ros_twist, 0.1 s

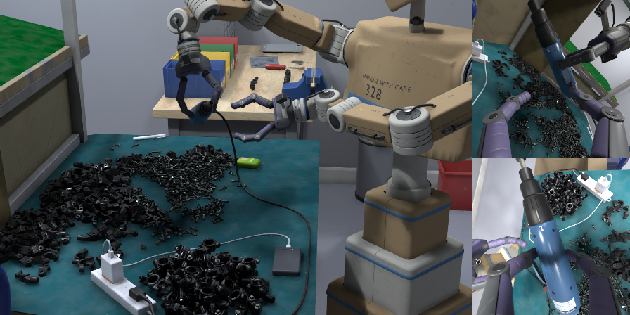R 545 -252 333, 11 47 -87, 72 -65 -26, 40, tips 0 -27 145, 0 29 146. L 468 -201 302, 72 -67 -18, -38 -60 70, 70, tips 0 44 146, 0 -43 146. Camera 1567 1194 877, -58 -74 -36, -79 62 -1

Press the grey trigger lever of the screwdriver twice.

right_twist: {linear: {x: 0.000, y: 0.000, z: 0.000}, angular: {x: 0.00, y: 0.00, z: 0.00}}
right_gripper: {position: 0.025}
right_thumb: {thumb_x: 0.000, thumb_y: 0.000, thumb_z: 0.000}
right_index: {index_x: 0.000, index_y: 0.000, index_z: 0.000}
left_twist: {linear: {x: 0.000, y: 0.000, z: 0.000}, angular: {x: 0.00, y: 0.00, z: 0.00}}
left_gripper: {position: 0.070}
left_thumb: {thumb_x: 0.000, thumb_y: 0.000, thumb_z: 0.000}
left_index: {index_x: 0.000, index_y: 0.000, index_z: 0.000}
